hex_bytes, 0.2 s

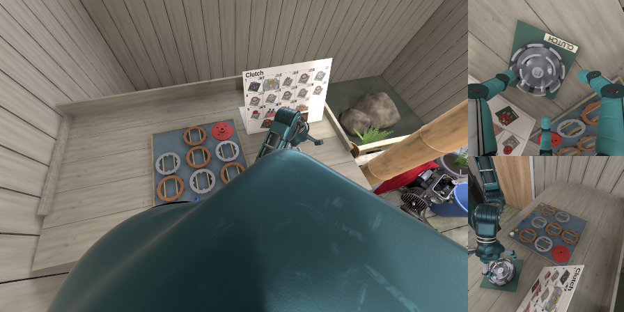R 225 656 377, 1 100 0, -88 1 -47, 115, tips 0 -66 152, 57 33 152, -57 33 152. Base. Head -53 63. Camera 776, 0 89 46, 100 0 0

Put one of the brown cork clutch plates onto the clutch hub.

7ACA288207F78016DD37A800800800800800800800800800800800800800800
